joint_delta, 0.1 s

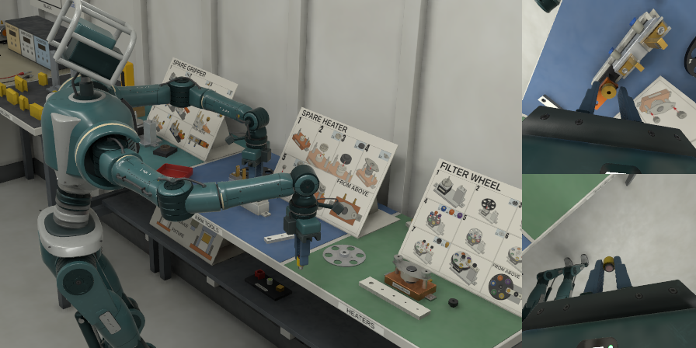R joints 90 75 -81 64 -94 98 -11, 438 -599 172, 0 0 -100, 1 -100 0, 20. L joints 89 7 -94 66 -89 86 -165, 529 -2 100, 0 1 -100, 70 71 1, 34. Torso joints 441. Base. Camera -252 -2197 1193, 31 85 -42, 94 -34 1

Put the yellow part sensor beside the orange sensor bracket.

R500500500500500500500481 L500500500499500500562500 B500500500
